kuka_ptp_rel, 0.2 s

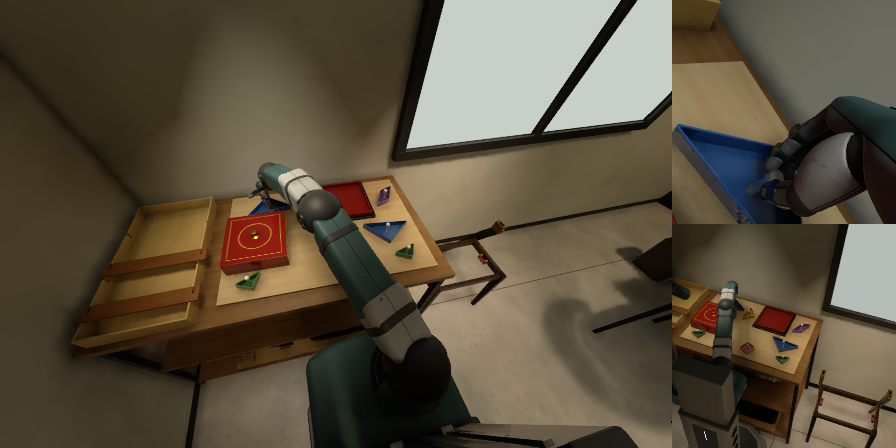R joints -21 65 48 30 0, 780 291 64, 0 0 -100, 93 36 0, 8, tips 15 34 125, 24 56 125, 6 58 125. Torso joints 581. Base. Camera 16 156 731, 64 -14 -75, -22 -98 0

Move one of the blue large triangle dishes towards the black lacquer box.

PTP_REL {A1 0.06, A2 -1.85, A3 0.20, A4 1.62, A5 -0.05}
GRIP(0.0)
